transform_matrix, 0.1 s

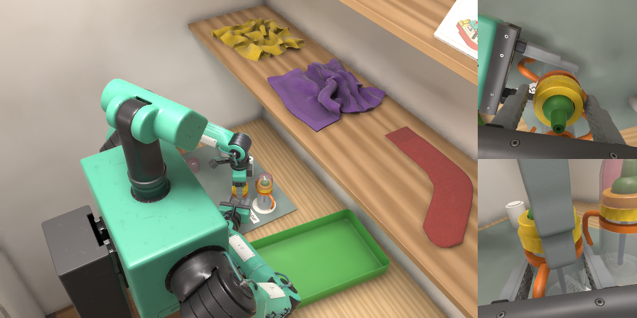R 451 350 74, 66 73 -16, 74 -67 1, 56. L 448 347 120, 0 0 -100, 51 86 0, 68. Base. Camera -87 -629 1339, 35 63 -69, 87 -49 -1
right matrix: 0.102 0.742 0.662 0.451 0.128 -0.670 0.731 0.350 0.987 0.010 -0.163 0.074; gripper: 0.056
left matrix: -0.859 0.513 0.001 0.448 0.513 0.859 0.001 0.347 -0.001 0.001 -1.000 0.120; gripper: 0.068
base: 0.000 0.000 0.000

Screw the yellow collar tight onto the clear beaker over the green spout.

right matrix: 0.100 0.742 0.663 0.451 0.128 -0.670 0.731 0.350 0.987 0.012 -0.162 0.072; gripper: 0.050
left matrix: -0.903 0.429 0.001 0.448 0.429 0.903 0.000 0.347 -0.001 0.000 -1.000 0.121
